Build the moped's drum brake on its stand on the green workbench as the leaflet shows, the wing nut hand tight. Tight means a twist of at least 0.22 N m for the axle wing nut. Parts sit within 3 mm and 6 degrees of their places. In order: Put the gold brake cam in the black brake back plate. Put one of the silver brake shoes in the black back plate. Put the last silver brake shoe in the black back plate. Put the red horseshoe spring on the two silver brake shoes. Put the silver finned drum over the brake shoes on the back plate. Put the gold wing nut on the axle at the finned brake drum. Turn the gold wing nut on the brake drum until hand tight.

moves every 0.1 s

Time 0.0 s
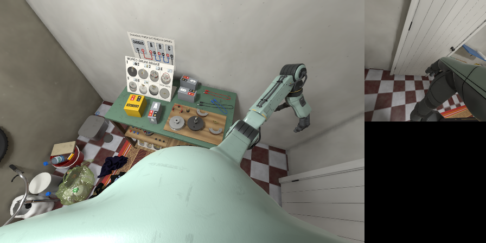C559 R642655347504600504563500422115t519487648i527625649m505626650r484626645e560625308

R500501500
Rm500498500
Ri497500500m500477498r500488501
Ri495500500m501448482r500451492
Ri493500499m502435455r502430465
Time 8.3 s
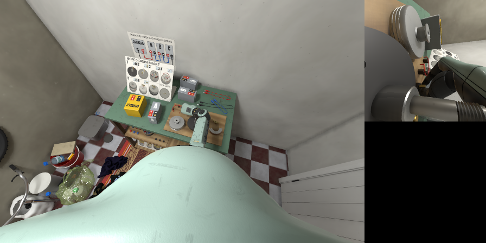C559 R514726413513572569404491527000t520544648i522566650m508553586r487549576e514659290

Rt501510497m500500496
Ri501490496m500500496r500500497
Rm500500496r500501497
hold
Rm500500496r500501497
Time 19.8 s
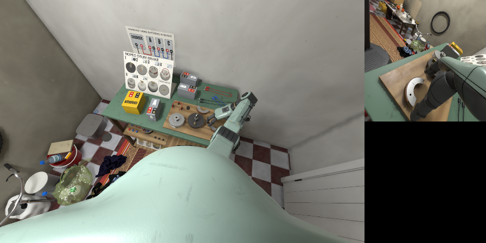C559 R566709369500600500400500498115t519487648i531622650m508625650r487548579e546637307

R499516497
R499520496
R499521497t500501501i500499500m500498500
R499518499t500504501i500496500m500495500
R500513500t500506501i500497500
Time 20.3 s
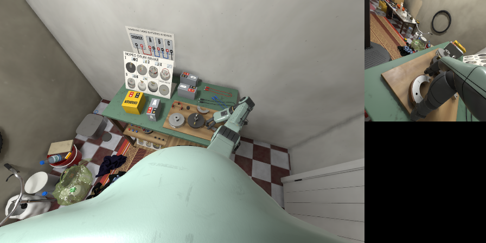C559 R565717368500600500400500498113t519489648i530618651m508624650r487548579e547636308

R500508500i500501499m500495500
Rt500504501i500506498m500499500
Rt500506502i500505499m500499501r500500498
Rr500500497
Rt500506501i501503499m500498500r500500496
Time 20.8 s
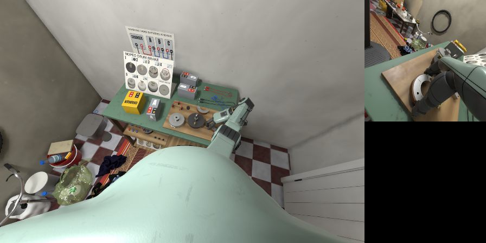C559 R565718368500600500400500498103t519497650i530618652m508620651r487548578e547635308

Rt500505500i501500500r500500497
Rt500505500i500499500m500497500r500501497
Rt500504500m500497500r500501497
Rt500505500i500500499m500496500
Rt500506500i500500499m500496500r500501497
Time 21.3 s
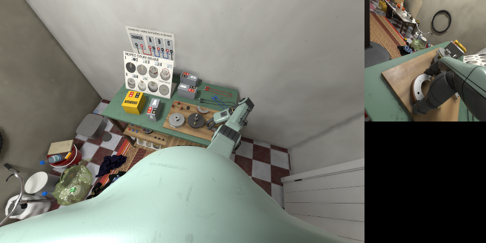C559 R565718368500600500400500498096t519502650i530615652m508617650r487549573e547635308

Rt500508500i500499499m500496500
Rt501509500i500498499m500496500r500501498
Rt501511500i500497499m500495500r500501498
Rt501512501i500496499m500494500
Rt500514501i500495499m500493500r500500498
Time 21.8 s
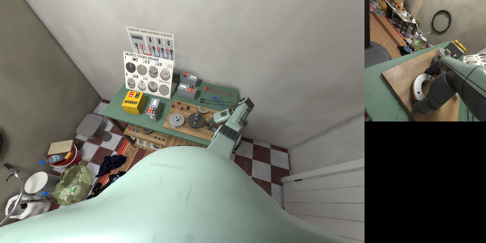C559 R565719368500600500400500498092t520504650i530613652m509616650r487551570e547635308

Rt500515500i500495499m499490500r500500498
R500498500500501500500i500495500
R500490500500503500500r500501499
R499482501500506500500
R498475501500510500500
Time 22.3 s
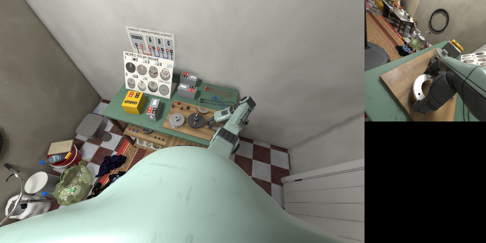C559 R565713368500600500400500503089t520505649i530611651m508616650r487552568e545639305

R497470501500513500500t499515500i501494500m500488500
R494469501500516500500
R492468502500519500500
R489470503500522501500
R485472504499525501500
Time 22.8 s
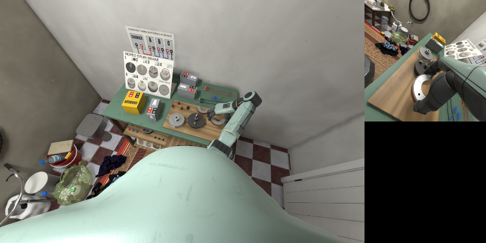C559 R561695369501600501407500536089t519505649i531610650m508616650r487552568e539649296

R481475505499527501500
R478480507500529501500
R474486508500531500500
R472491508500531500500
R470496509501531500500
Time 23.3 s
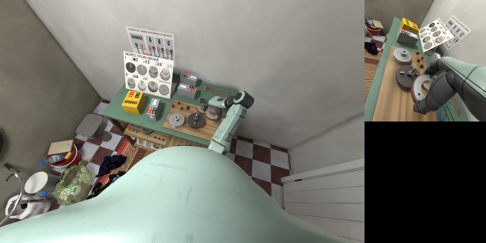C559 R549683373501600500440501580089t519505649i531610650m508616650r487552568e527658285

R469501509501532500500
R469505509500532501500
R469508510500531500500
R469513510501530500500
R470521509501529500500
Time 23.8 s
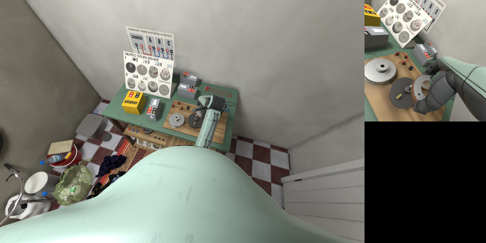C559 R532685379500600500497500600089t519505649i531610650m508616650r487552568e512665275

R473528508500527500500
R479534506500520499500
R487537504500512499500
R494532501500506500500
R498522500
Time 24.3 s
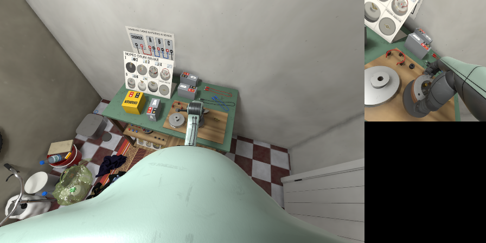C559 R522700381500600499530501595089t519505649i531610650m508616650r487552568e506666270

R500513500
hold
hold
hold
R500503499501501501500t500516500i499496501m501488500
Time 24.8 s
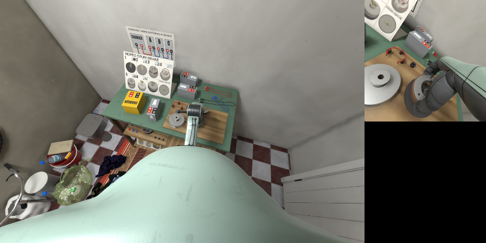C559 R522703382500600500530500595089t519505649i531610650m508616650r487552568e505667269

R500503499502502503500
R500503499502502504500
R501503499501502503500
R501503500501503503500
R500503500501503503500
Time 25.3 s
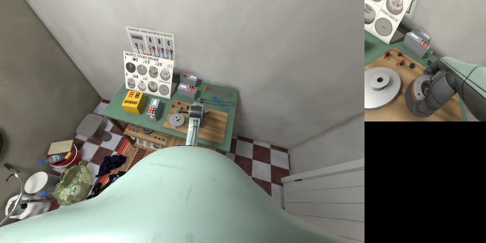C559 R522703381494600503535500594089t519505649i530610651m509616650r487552568e505667267

R500503499502502503500
R500503499502502503500
R500504499502502503500
R500504499501502503500
R501505499501502503500
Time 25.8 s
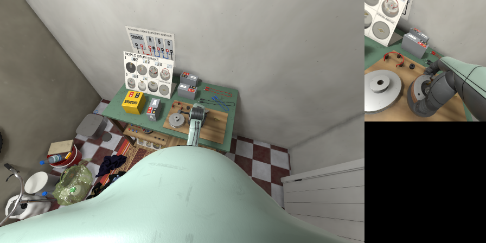C559 R522704381488599506538499592089t519505649i530610651m509616650r487552568e506667266

R501507500502502503500
R500512500
R500514499
R501512499
R502509499
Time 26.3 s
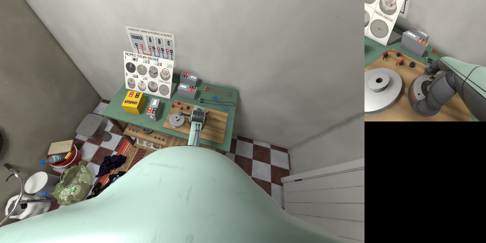C559 R522708381486599508539498592089t519505649i530610651m509616650r487552568e505668264

R503506499
R503504499
R502503499
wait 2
Rt501512500i500496500m499491499
Rt500504500i500499500m500497500
Rt500499500i500501500m500501500
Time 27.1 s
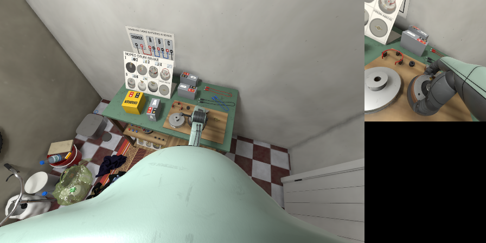C559 R523709381486599508539498592090t520505649i530610651m509616650r487552568e506668264

R500503500
Rt500499500i500501500m500501500
Ri500501500m500501500
Rt500497500i500503500m500503500
Rt500492500i500506500m500504500r500499503
Rt500491500r500499506
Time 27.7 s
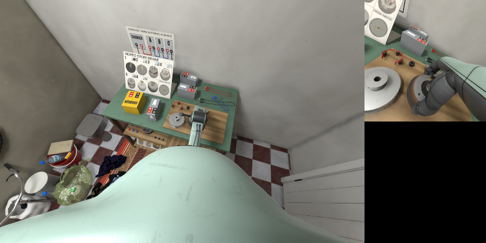C559 R523709381486599508539498592102t519497649i530616651m509621650r487551569e506668264

Rm499501500r500499506
Ri500501499m499499500r500499507
Ri500501499m499498500r500499506
Rm500498500r500498505
hold
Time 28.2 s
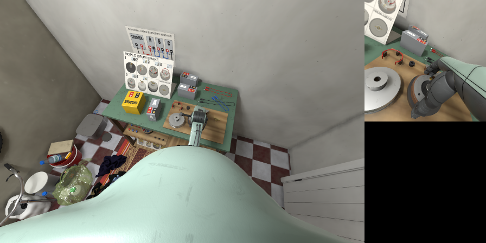C559 R523709381486599508539498592107t519493649i531619650m508620650r487549579e506668264

hold
R500496500t500496499i500504500m500504500
R501489501500502500500t500494498m500506500
R503488505499509500500
R505492509499515499500i500503499
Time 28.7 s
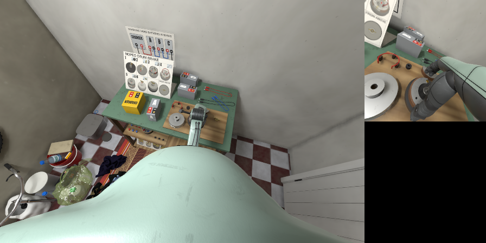C559 R524704382487599508548499588115t519488647i531623650m508625650r487548579e506667265

R504497507499511499500
hold
Ri500501500
R500502500
hold
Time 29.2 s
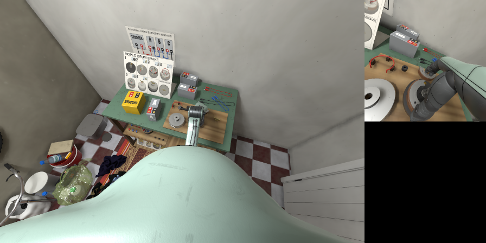C559 R525703383488599509554499584115t519487647i531626649m508626650r487548579e505667268

hold
hold
hold
Re500505501
Re500509502
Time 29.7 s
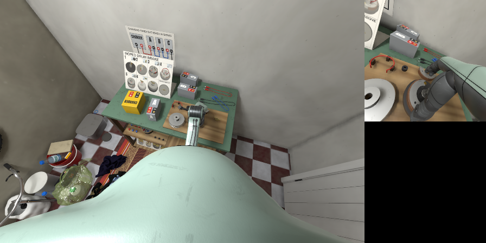C559 R525702383488599509553499584115t519487647i531626649m508626650r487548579e506666268

Re500511502
Re500512503
R500502500e500514504
Re501516505
Re501518506
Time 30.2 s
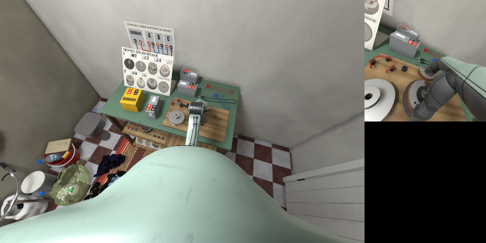C559 R525693383488599509554499584115t519487647i531626649m508626650r487548579e506665270

Re501519507
Re501519508
Re501518509
Re501518509
Re501518509
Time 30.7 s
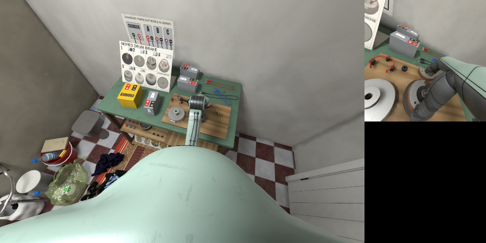C559 R525682383488599509554499584115t519487647i531626649m508626650r487548579e507664274

Re501516509
Re501514508
Re501512507
R500504500e501510506
Re500507504
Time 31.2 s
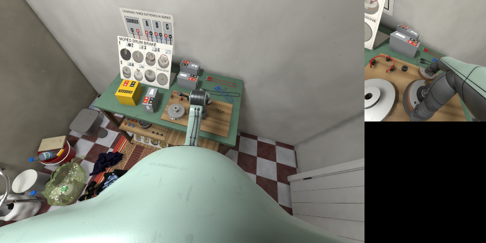C559 R525674383488599509553499584115t519487647i531626649m508626650r487548579e507664278

hold
hold
hold
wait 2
R504502508499515499500
R509500517498529498500
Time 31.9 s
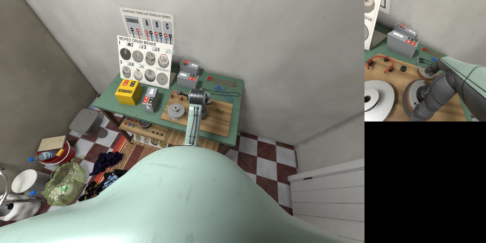C559 R526673385489599509561499579115t519487647i531626649m508626650r487548579e507663281

R511500521498533497500
R512501521497534497500
R512501520497534498500
R512501520497534498500
R511502519497532499500
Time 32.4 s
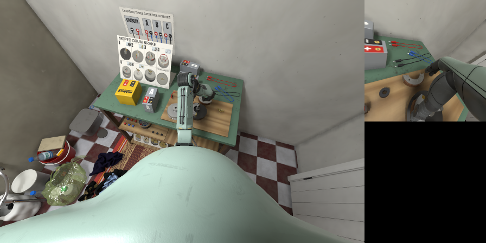C559 R533673396498600507596500527115t519487647i531626649m508626650r487548579e504654301

R511503518497529499500
R510504517497526499500
R509504515498523500500
R508504513498522500500
R508505512498520500500
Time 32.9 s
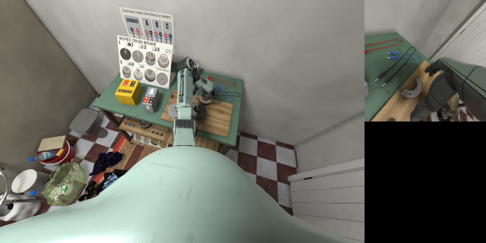C559 R538673404501600502597500477115t519487647i531626649m508626650r487548579e504637322

R507507510499517501500
R506508509499514501500
R505508509499513501500
R504511507500511500500
R503515504500507500500
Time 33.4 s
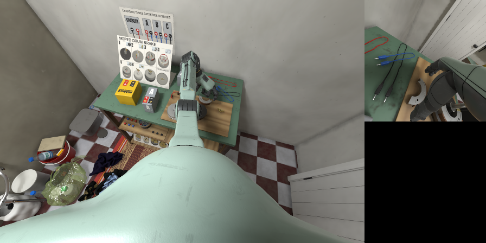C559 R542677409500600500587500451115t519487647i531626649m508626650r487548579e507620334

R501512501
R500506500500501500500
hold
hold
hold
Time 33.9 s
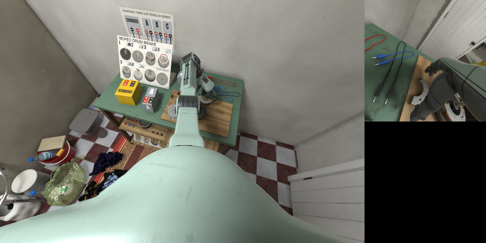C559 R542679409500600500586500448115t519487647i531626649m508626650r487548579e508618336

hold
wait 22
R502509500
R503515499
R503519499501500501500
R501521499t500506502i500495501m500498500
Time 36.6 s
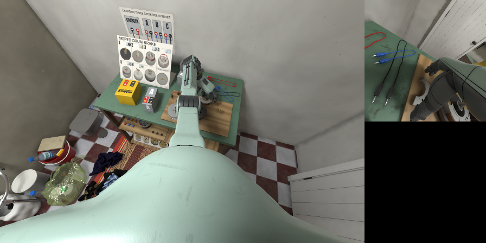C559 R543684409500600500586500448115t519487647i531626649m508626650r487548579e508618336

R500519500i500493501m500495500
R500514500m500495500e500500502
R500508500i500499500m500499500
Rt500506501i500499501m500499501
Rt500512502i500496501m500496501r500500497
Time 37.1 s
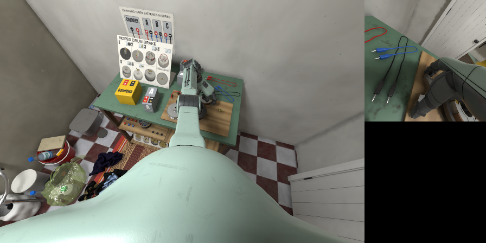C559 R543688409499600500586501448108t519494649i531619650m508622650r487548579e508617336

Rt500514501i500493501m500494500r500500496
Rt500515501i500493501m500492500
Ri500493501m500494500r500500497
Rt501513500i499489501m500494500r500500497
Ri499488501r500500497
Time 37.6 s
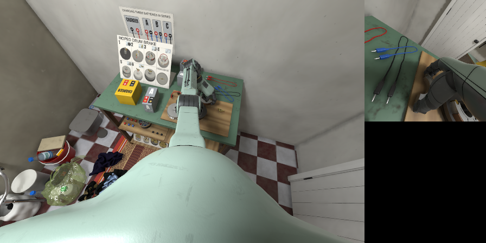C559 R543688409500600500586500448093t519504650i531617650m508615650r487548574e508617336

Rt501513500i499487501m500496500r500501497
Rt501514500i499487501m500495500r500501497
Rt501515500i499487501r500501497
Ri499487501r500501497
hold
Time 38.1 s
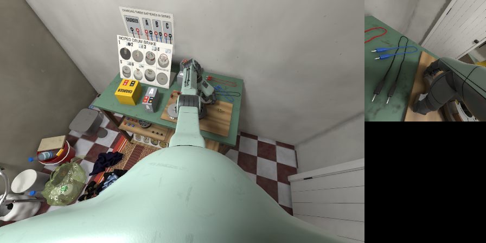C559 R543688409500600500586501448092t519503649i531616650m508613650r487550569e508617336

hold
R500494500500498500500t502516500r500502499
R500485500500496500500
R499478499500493500500
R499474498500490500500
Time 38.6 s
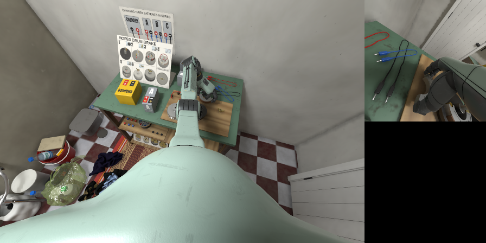C559 R543682409499600501589501454092t520503649i531615650m508612650r487552568e508622333

R499472497500488500500
R499473496499485500500
R498473495499483500500
R498473493500482500500
R497475491500480500500
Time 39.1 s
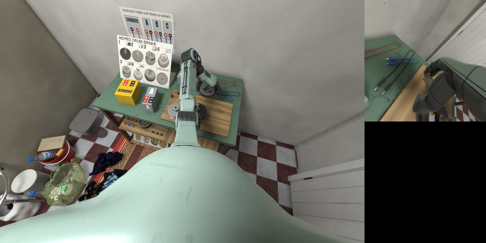C559 R542665406499600501598501482092t520503649i531615650m508612650r487552568e507633325

R496478488499477499500
R495481486499475499500
R494485483500473500500
R493489481500470500500
R492494478499468500500
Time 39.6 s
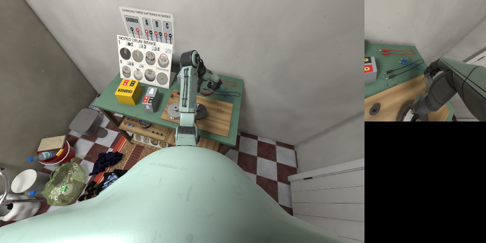C559 R539653398500600500595500533092t520503649i531615650m508612650r487552568e507645313

R492499477499466500500
R491505476500466500500
R491510475500466501500
R491519475499466501500
R492528476499468501500
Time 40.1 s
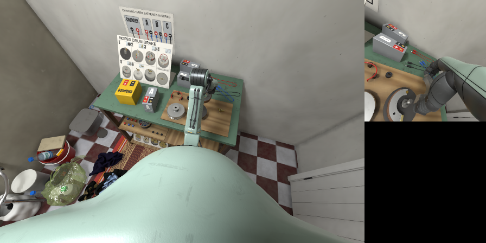C559 R534656385501600500555500584092t520503649i531615650m508612650r487552568e510657294

R493536482500475501500
R496540489500484501500
R498535494500493501500
R499524498500498501500
R500513500
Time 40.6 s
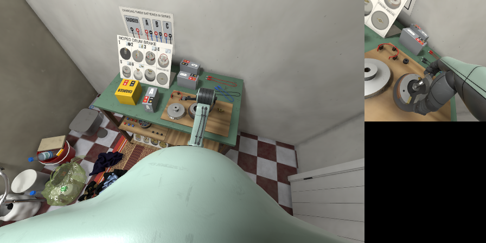C559 R532672379500600500530500595091t520503649i531615650m508612650r487552568e510663279

R500506500
hold
hold
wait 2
R500503500e499497499
Re499494497
